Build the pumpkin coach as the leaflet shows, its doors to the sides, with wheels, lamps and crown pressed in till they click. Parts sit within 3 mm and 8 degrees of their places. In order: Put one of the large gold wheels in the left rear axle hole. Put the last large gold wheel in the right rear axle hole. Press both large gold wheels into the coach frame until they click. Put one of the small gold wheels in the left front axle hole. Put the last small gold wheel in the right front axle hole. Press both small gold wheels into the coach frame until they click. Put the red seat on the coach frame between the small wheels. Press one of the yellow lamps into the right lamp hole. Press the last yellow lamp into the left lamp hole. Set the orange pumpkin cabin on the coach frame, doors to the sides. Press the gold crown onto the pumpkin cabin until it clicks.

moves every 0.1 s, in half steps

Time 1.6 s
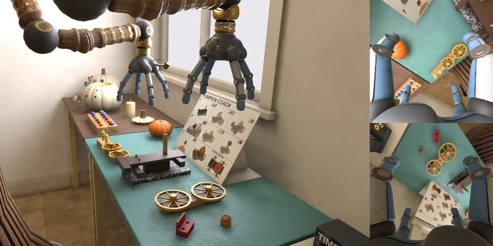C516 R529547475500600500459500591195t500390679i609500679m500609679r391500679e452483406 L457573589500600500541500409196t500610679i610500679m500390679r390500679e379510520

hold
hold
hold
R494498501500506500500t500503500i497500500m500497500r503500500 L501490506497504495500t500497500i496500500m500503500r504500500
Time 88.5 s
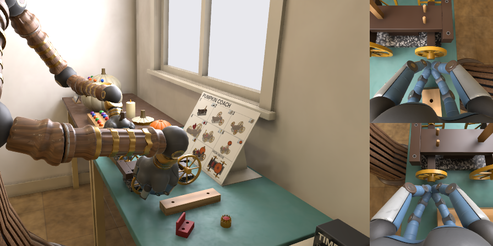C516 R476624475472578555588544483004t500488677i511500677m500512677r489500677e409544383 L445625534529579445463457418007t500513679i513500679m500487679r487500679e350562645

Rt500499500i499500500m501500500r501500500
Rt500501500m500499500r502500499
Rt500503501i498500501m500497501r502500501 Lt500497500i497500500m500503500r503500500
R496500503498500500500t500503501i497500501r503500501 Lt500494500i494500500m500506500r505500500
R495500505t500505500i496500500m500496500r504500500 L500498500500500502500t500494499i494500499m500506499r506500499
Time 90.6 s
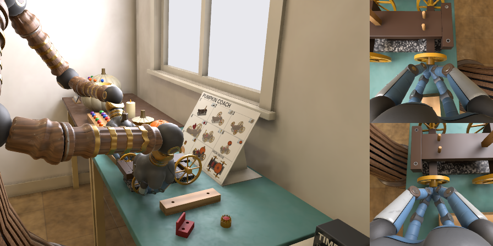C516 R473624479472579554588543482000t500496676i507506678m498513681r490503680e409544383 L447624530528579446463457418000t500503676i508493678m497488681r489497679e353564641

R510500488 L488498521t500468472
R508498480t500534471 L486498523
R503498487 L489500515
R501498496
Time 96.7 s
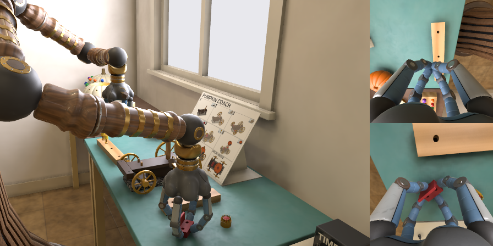C516 R506631438500600500593500463030t500475676i534499679m500524676r465499679e426526380 L431600575500600500469500405002t500513677i513502678m500491678r487503678e372533661

R495464503500494500500e511476494 L454514536500504500500t500510500i509500500m501487501r491500500
R491452508500488500500 L437522550500506500500t500513501i513500501m501483502r486501501
R486452521500464500500 L427530560500506500500r488500501e413488543
R480458533500440500500 L426534558500506500500i507499501m500492501r493499501e414484538
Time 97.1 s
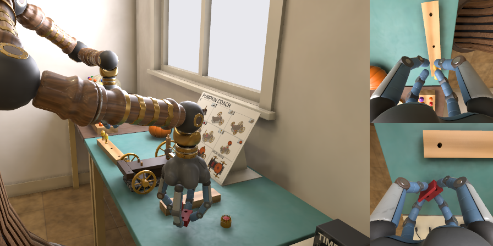C516 R504622440500600500597500477030t500475676i534499679m500524676r465499679e427519377 L419605585501600500466500406029t500525678i524502678m501477679r475503678e357532669

R477462537500428500500 L453538538r498498501e443492522
R475466538500426500500 L481538514i500499500
R477468537500428500500 L495524503t500499500m499500500r501499500
R477466537500428502500e531454504
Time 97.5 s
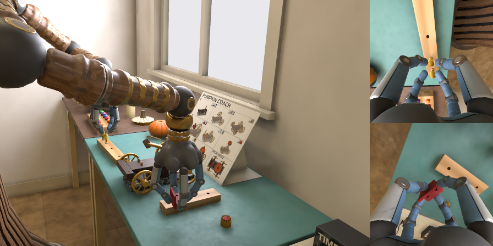C516 R499615449501600500595499532030t500475676i534499679m500524676r465499679e432510376 L413612590501600500464500407033t500526678i526501679m501474679r473501679e348531672

R475464538500426502500e536448507
R473462538500426500500 Lr501499500
R472464541500428500500t500508496i473502487m500484492r527502487 Lt500500501i499499501
R474468540500428502500 Lr501499500
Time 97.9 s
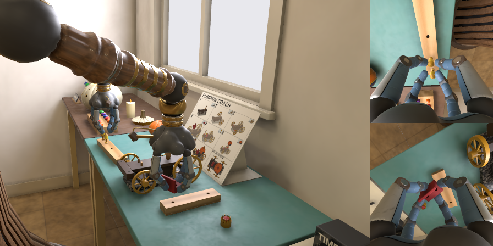C516 R494607457501600500562500578030t500475676i534499679m500524676r465499679e438500377 L413612590500600500464500407032t500526678i526501679m500474679r474501679e348531672

R474474540500426502500
R474480542500426500500e537466523
R473486545500428500500e540466526
R469490547500428500500
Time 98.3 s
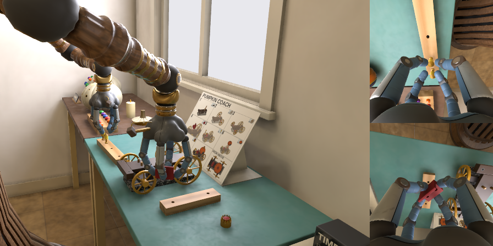C516 R489603466500600500510500599030t500475676i534499679m500524677r465499679e445492381 L413612590500600500464500407032t500526679i525500679m500474679r475500679e348531671

R467494548500428502500
R469496547500428502500
R469498547500426500500
R469500549500426500500e543480540
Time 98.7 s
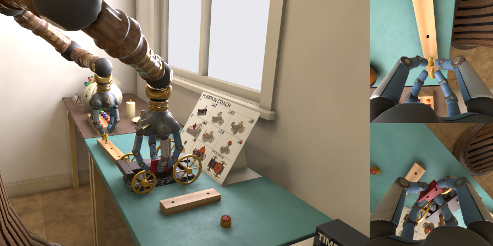C516 R483603475500600500462500592030t500475676i534499679m500524677r465499679e453488387 L413612590500600500464500407032t500526679i525500679m500474679r475500679e348531671

R469498549500428500500e547476547
R469498547500428500500
R469498547502426502500
R469498547500426502500t500507496
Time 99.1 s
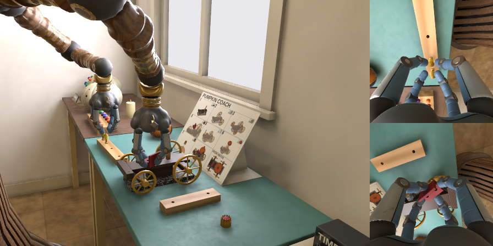C516 R476603488500600500414500551030t500475676i534499679m500524677r465499679e462483397 L413612590500600500464500407032t500526679i525500679m500474679r475500679e348532672

R467498548500428500500i472502486r528502486
R469498549502428500500e541478561
R469498547500428500500e540480563
R469498545500428500500e535484562
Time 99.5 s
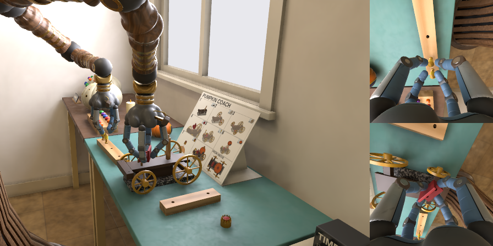C516 R469603498500600499400500497030t500475676i534499679m500524677r465499679e471479409 L413612590500600500464500407032t500526679i525500679m500474679r475500679e349532672

R471500545502432500500m501485492
R473506538500440500500
R484514522500464500500
R494520509500486500500
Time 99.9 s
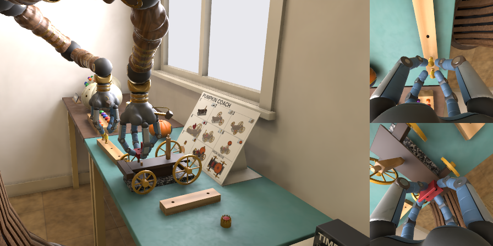C516 R465605506500600499411500455030t500475676i534499679m500524677r465499679e477477420 L413612590500600500464500407032t500526679i525500679m500474679r475500679e348531672

R496514501
hold
hold
Rt500507497
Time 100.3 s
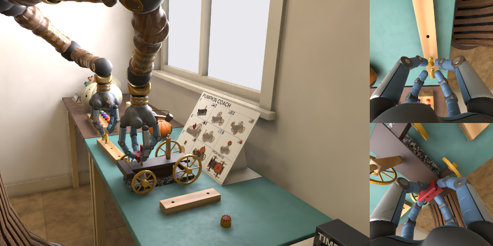C516 R464607506500600499411500454030t500475676i534499679m500524677r465499679e477478421 L413612590500600500464500407032t500526679i525500679m500474679r475500679e348531672

R498500500 L498502500
R500502500m500485492 L500516500
R500504498 L500530498
R500506498502500500500 L498532498
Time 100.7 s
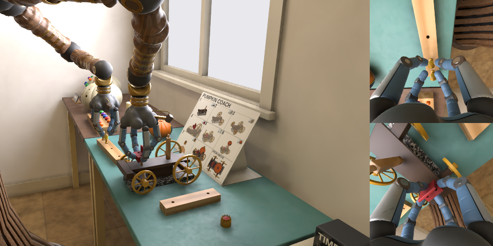C516 R465607506500600499411500454030t500475676i534499679m500524677r465499679e477479421 L413616590500600500464500407032t500526679i525500679m500474679r475500679e348533671

R500510500 L498528500500500500500t500497500i496500500m500504500r503500500
R500514500 L498518500t500494500i494500500m500506500r505500500
R498518500 L498508498i493500500m500506500r505500500
R498518498 Lt500494499i493500499m500506499r506500499
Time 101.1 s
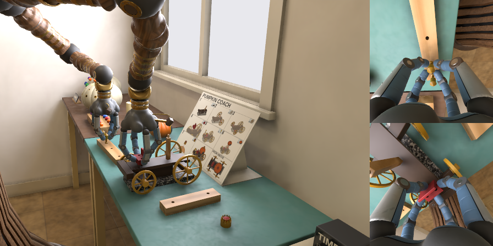C516 R465610506500600500411500454030t500475676i534499679m500524677r465499679e477482421 L413620590500600500464500407022t500521679i520500680m500479679r478500679e347535670

R498514498 Lt500494499i493500499m500506499r506500499
R500508498 Lt500495500i494500499m500506500r505500500
Lt500501500i498500499m500501500r501500500
Lt500495497i490500494m500510494r509500495
